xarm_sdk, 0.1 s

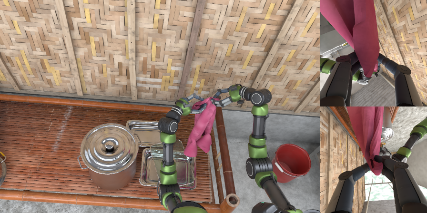R 724 66 669, -3 82 -57, -100 -3 0, 0, tips 0 -5 142, 12 8 145, -12 6 144. L 726 120 640, 46 -87 -18, 79 31 53, 12, tips 0 14 145, 12 -15 147, -12 -14 147. Camera -176 384 1783, 60 -3 -80, 4 -100 7
right.set_servo_cartesian([724.1, 66.2, 669.4, -180.0, 55.1, -88.1])
right.set_gripper_position(0)
right.move_thumb(0.0, -5.2, 141.8)
right.move_index(11.5, 7.9, 144.9)
right.move_middle(-11.5, 5.7, 143.7)
left.set_servo_cartesian([725.5, 120.2, 640.0, 108.4, 56.1, 43.3])
left.set_gripper_position(79)
left.move_thumb(0.0, 14.2, 145.5)
left.move_index(11.5, -14.6, 146.8)
left.move_middle(-11.5, -14.5, 146.7)

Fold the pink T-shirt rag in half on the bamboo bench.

right.set_servo_cartesian([724.0, 66.4, 669.7, -180.0, 55.1, -88.1])
right.move_thumb(0.0, 13.8, 129.8)
right.move_index(11.5, -11.1, 135.7)
right.move_middle(-11.5, -9.1, 136.2)
left.set_gripper_position(17)
left.move_thumb(0.0, 9.2, 145.4)
left.move_index(11.5, -9.6, 146.8)
left.move_middle(-11.5, -9.5, 146.7)
